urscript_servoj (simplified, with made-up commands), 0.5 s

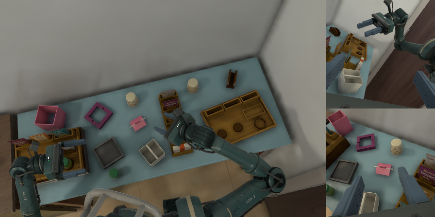R joints 31 64 -9 136 -100 70 11, 419 -195 251, 59 55 -60, 69 -73 1, 55. L joints 22 30 0 123 -65 79 -19, 356 103 288, -3 -100 -7, -95 1 32, 110. Torso joints 399. Base. Camera 89 -195 1236, 36 -1 -93, -23 -97 -7
right: servoj([0.5346, 1.1219, -0.1643, 2.3768, -1.7422, 1.2182, 0.1899])
right: rq_move(129)
left: servoj([0.3885, 0.5240, 0.0041, 2.1544, -1.1367, 1.3709, -0.3353])
left: rq_move(0)
set_torso([0.399])
set_base([0.000, 0.000, 0.0000])

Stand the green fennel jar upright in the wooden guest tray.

right: servoj([0.6584, 0.7760, -0.6141, 2.3881, -1.8687, 1.2757, -0.0198])
left: servoj([0.3886, 0.5238, 0.0045, 2.1540, -1.1358, 1.3712, -0.3357])
